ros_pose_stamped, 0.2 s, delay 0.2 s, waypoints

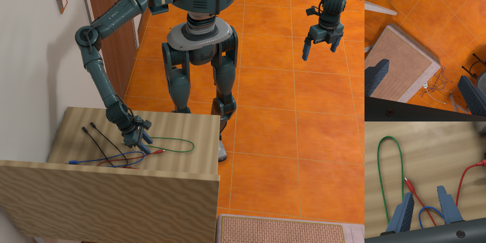R 472 -415 914, 20 40 -89, 89 -45 0, 38. L 479 266 1159, 0 0 -100, 0 100 0, 110. Base. Camera 1384 -591 2162, -60 21 -77, 36 93 -2
right_pose: {position: {x: 0.4723, y: -0.4153, z: 0.9140}, orientation: {x: -0.829, y: -0.509, z: -0.195, w: 0.122}}
right_gripper: {position: 0.0379}
left_pose: {position: {x: 0.4791, y: 0.2658, z: 1.1588}, orientation: {x: 0.001, y: -1.000, z: 0.000, w: 0.000}}
left_gripper: {position: 0.1100}
base: {forward: 0.0000, left: 0.0000, turn_left: 0.000}

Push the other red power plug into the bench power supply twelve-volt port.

right_pose: {position: {x: 0.4488, y: -0.4037, z: 0.8896}, orientation: {x: -0.724, y: -0.650, z: -0.171, w: 0.156}}
base: {forward: 0.0000, left: 0.0001, turn_left: 0.000}
